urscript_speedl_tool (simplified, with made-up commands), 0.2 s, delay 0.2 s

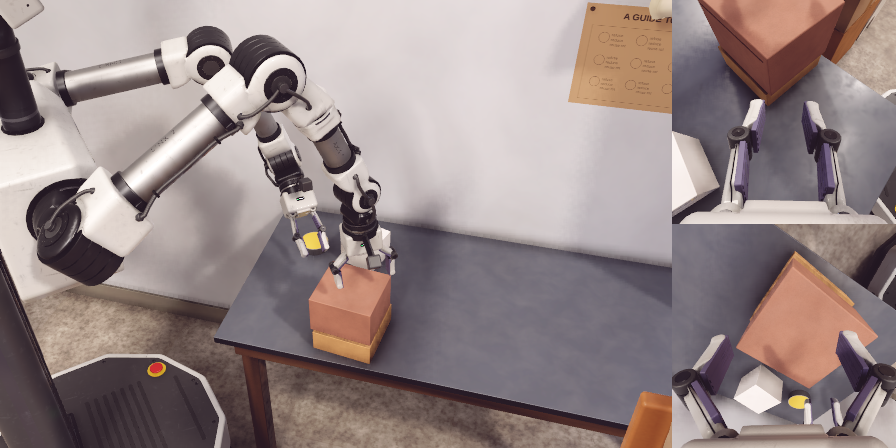R 34 981 1055, 7 100 0, -96 6 -27, 95. L -75 1037 1219, 31 60 -74, -92 0 -39, 36. Camera 1170, -2 62 78, 100 2 0

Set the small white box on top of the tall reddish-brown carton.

right: speedl(in_tool([-0.238, -0.037, 0.005, 0.25, -0.12, 0.58]), a=5)
right: rq_move(2)
left: speedl(in_tool([-0.055, 0.166, -0.143, 0.00, 0.01, 0.02]), a=5)
left: rq_move(65)
